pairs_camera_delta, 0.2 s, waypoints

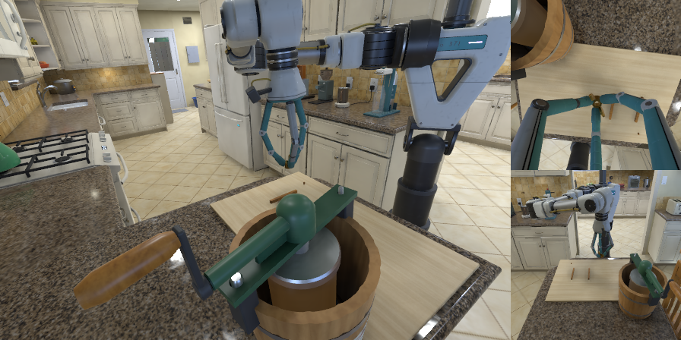R 79 -19 572, 13 88 46, -16 -44 88, 10, tips 0 -11 199, 12 6 199, -9 5 199. Base. Camera 497, -6 -90 -43

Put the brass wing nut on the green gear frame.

position x=+19 y=-1 z=-66 rotation rx=-0.3 ry=-4.4 rz=-3.0 grip=-10 thumb thumb_x=+0 thumb_y=+10 thumb_z=-3 index index_x=-15 index_y=-7 index_z=-5 middle middle_x=+14 middle_y=-6 middle_z=-6 | base forward=+0 left=+0 turn_left=+0.0
